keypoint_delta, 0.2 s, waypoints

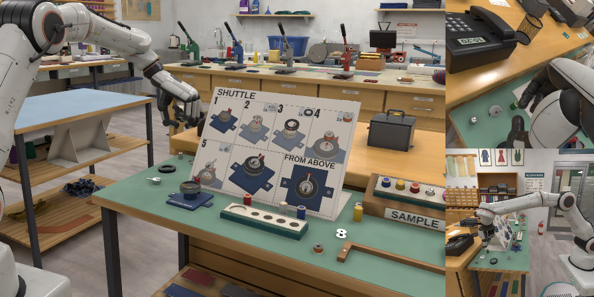R -124 326 1205, -1 100 3, 100 1 -2, 5, tips 25 48 155, 25 85 156, 9 62 106, -14 57 94, -30 56 85. Camera 447, 1 31 95, 100 -2 0

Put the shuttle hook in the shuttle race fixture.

R508535506521501496512499494t500500500i500500501m500500500r500500499l501501500
